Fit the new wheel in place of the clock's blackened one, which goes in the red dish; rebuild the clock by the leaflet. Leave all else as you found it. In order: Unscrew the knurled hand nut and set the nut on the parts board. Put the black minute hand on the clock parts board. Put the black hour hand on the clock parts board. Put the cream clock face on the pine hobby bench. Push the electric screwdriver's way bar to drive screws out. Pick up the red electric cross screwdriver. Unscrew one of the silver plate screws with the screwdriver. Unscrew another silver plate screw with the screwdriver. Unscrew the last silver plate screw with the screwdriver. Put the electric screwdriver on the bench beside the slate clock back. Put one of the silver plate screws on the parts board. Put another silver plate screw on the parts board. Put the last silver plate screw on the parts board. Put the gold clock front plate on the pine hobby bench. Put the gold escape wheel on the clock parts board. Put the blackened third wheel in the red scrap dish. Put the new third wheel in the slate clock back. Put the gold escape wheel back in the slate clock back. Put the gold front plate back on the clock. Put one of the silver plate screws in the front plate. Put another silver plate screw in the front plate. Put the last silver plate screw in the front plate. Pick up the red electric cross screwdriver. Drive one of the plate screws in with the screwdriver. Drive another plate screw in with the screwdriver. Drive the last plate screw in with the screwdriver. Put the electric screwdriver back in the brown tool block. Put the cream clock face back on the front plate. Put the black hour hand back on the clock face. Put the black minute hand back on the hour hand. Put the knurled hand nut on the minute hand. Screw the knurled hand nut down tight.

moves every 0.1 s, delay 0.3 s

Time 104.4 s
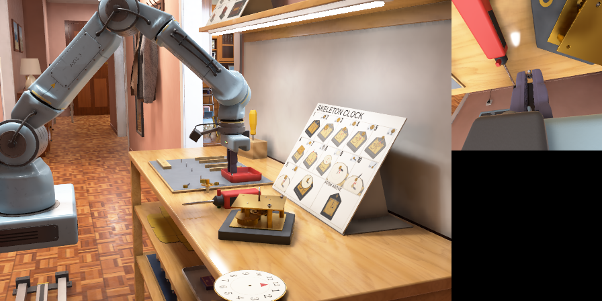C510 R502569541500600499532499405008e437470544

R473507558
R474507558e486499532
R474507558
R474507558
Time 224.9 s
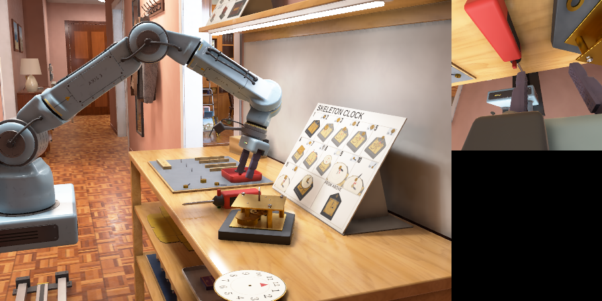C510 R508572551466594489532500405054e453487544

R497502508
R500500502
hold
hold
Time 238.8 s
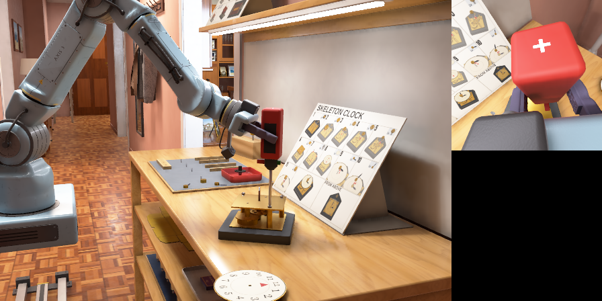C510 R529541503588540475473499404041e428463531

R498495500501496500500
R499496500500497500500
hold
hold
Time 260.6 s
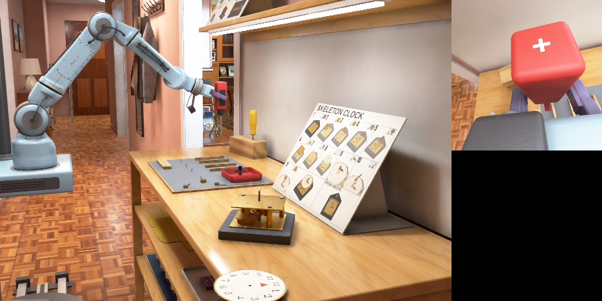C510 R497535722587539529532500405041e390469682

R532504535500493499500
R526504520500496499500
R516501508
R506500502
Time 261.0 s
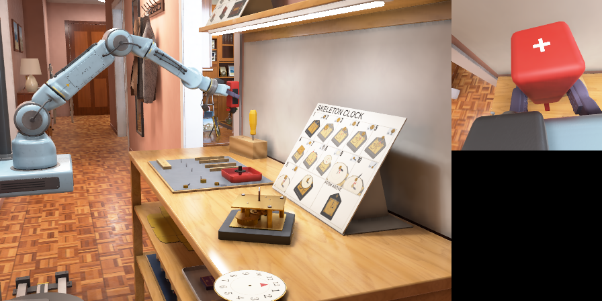C510 R510536747581539544547500412041e402484688

R501498499500500500500
hold
hold
hold
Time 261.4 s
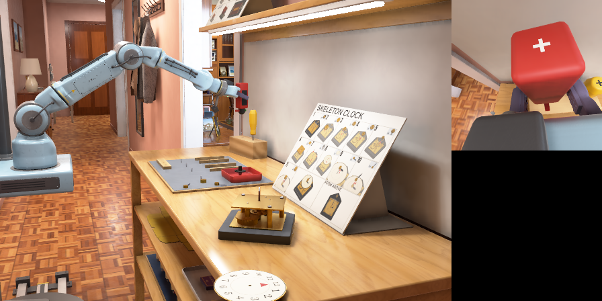C510 R517537753580538547551500414041e409493690

R500501499
R500504499499500500500
R500505499
R500505500499500501500
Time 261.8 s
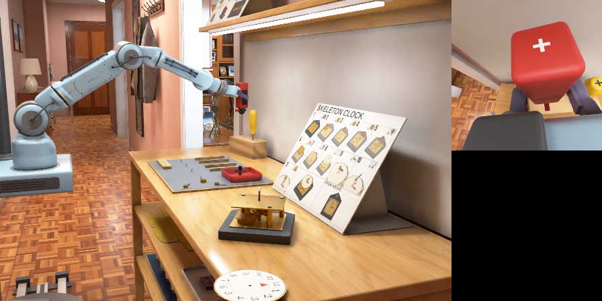C510 R517537753579538547551500414041e409493690

R500505499
R500505500
R500505500
R499505500
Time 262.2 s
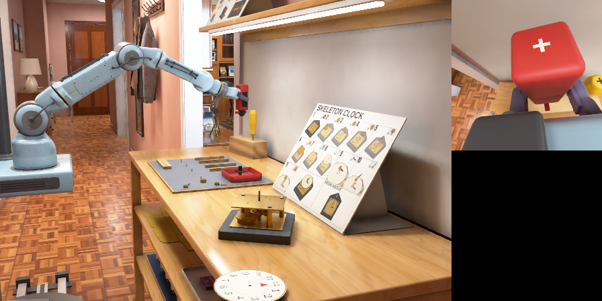C510 R517540753579540547551500414041e409494690

R499505499
R499506499
hold
hold
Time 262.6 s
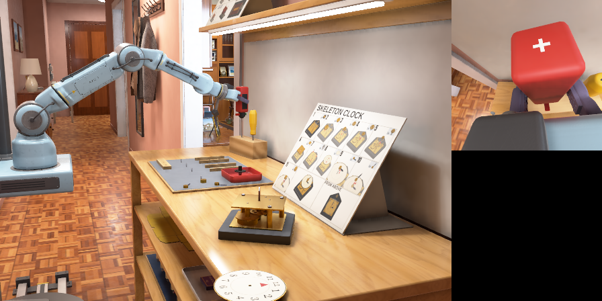C510 R517542753579539547551500414041e410495690

hold
hold
R500504500
R501510500
R501517500
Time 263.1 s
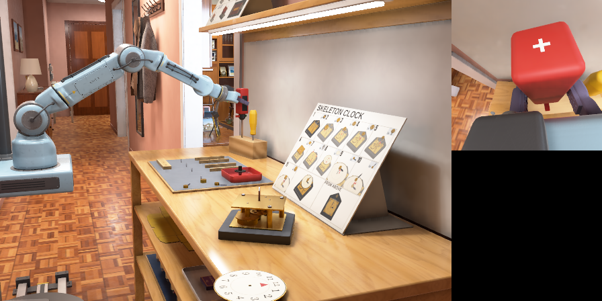C510 R517543753579539547551500414041e410495690

R500520500
R500522500
R500520500
R500514500
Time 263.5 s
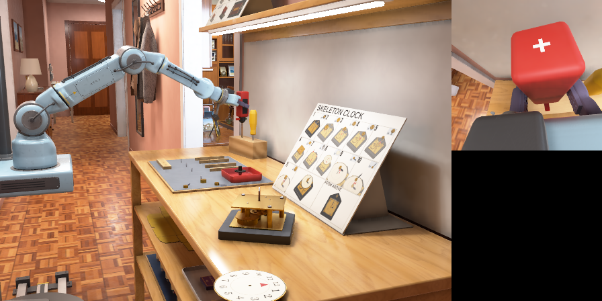C510 R518548753579540547551500414041e412497691

R500509500
R500504500
hold
hold
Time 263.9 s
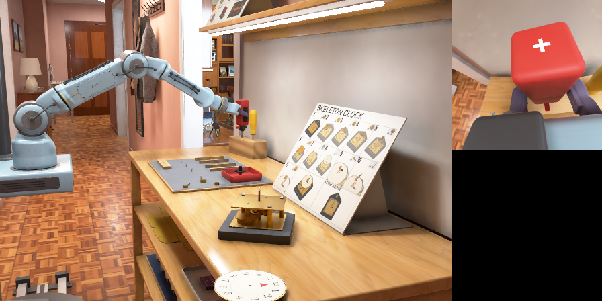C510 R518556753579540547551500414041e414501691

R500500500500500500516
hold
R499500502
R496500502
R487500497
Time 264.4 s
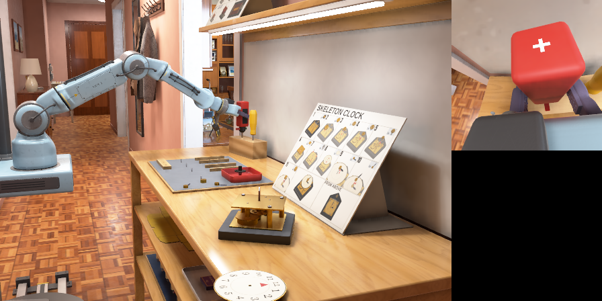C510 R518557753579540546551500414042e414502691

R479500489
R478499486
R481497487
R488488488499500499500
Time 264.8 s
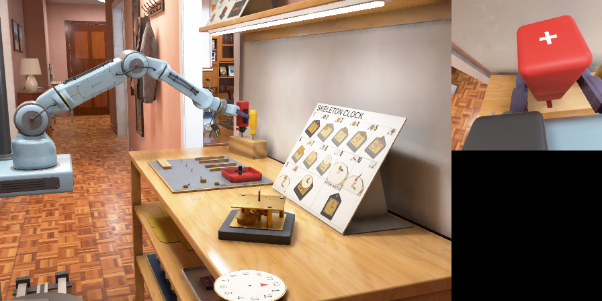C510 R515557753579540546551500414057e413500691

R492480483497500498500
R491486467495501498500
R487499451493501498500
R484506442490500497500
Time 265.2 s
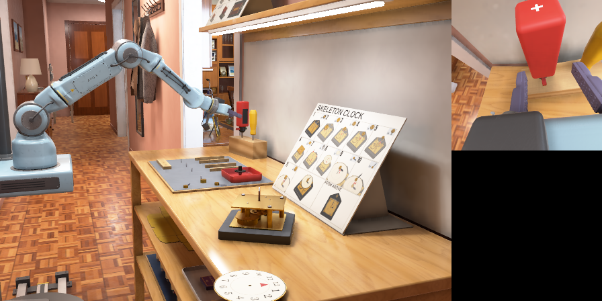C510 R507555747579540546551499414057e408490687

R483509438487499496500
R483510436486498496500
R483510435485498495500
R482509436485497494500
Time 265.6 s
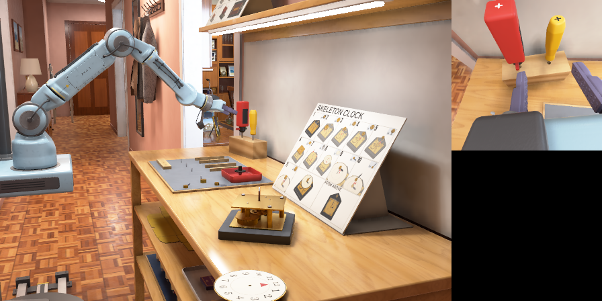C510 R502552728581541541550488414057e403480678

R482509437486497493500
R483509434487497493500
R483508437487497494500
R482509436488497494500
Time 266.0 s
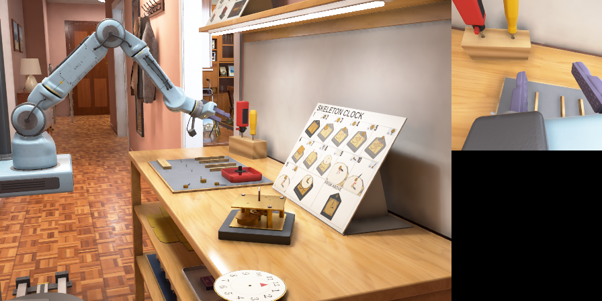C510 R494556701583543535551466421057e399474666

R482509436489498494500
R483508437490498494500
R482508437489498493500
R482509435490499493500
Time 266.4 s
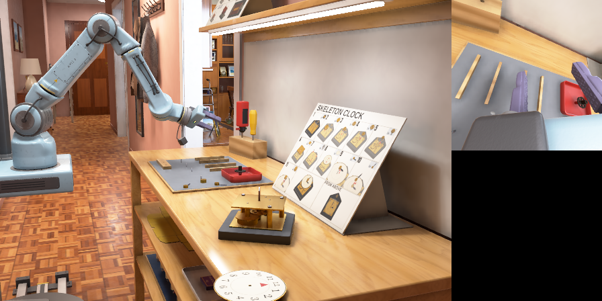C510 R486560672586540530549446432057e397471655

R482509436491499493500
R482508436491499492500
R482508435490500492500
R482508436490500491500
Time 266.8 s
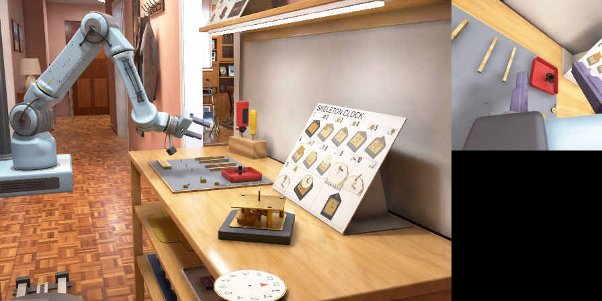C510 R478563645590536526544431442057e397472642

R482508436490499490500
R482508436489499490500
R482507437488499489500
R482507437487499488500
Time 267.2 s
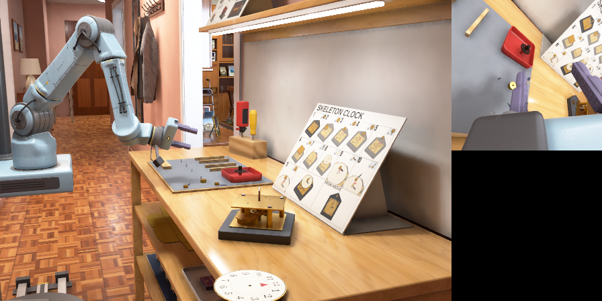C510 R470567617593528523535419454057e397478626

R481507436487500488500
R482507438486500489500
R481507436485501489500
R482508437486502491500
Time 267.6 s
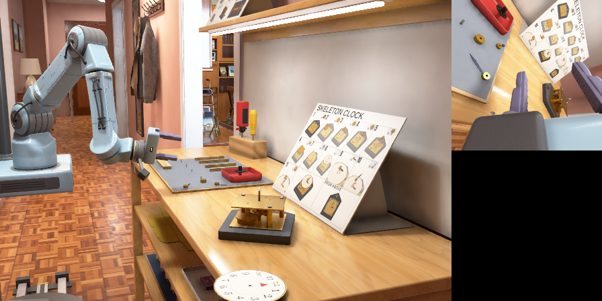C510 R462570589597516520521407470057e395487607

R483507442489503493500
R486505452492503495500
R490504465494503496500
R495502483
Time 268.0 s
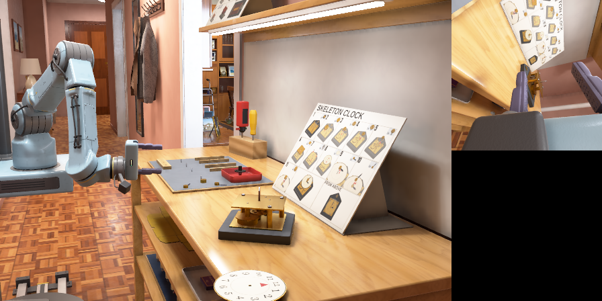C510 R455573562599504517506401491057e389499590

hold
R500499500
hold
B500499500
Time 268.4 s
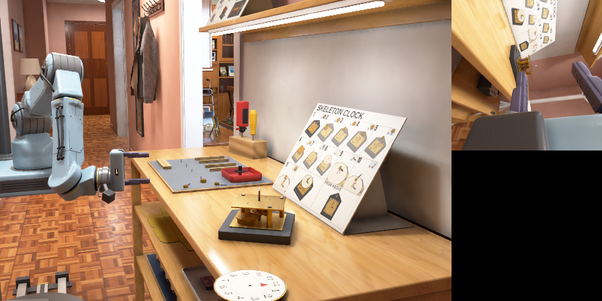C510 R450575546599500513500400500057e385506582

B500495500
B500489500
B500481500
B500472500
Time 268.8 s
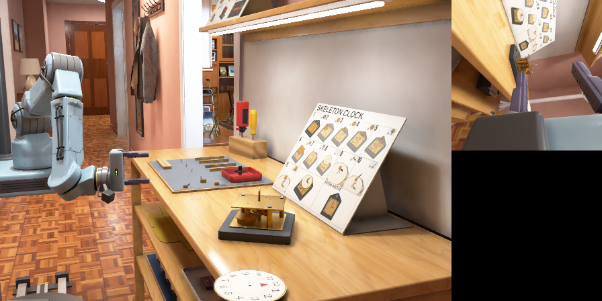C510 R450575546599500513500400500057e385506582

B500465500
B500458500
B500452499
B500446499
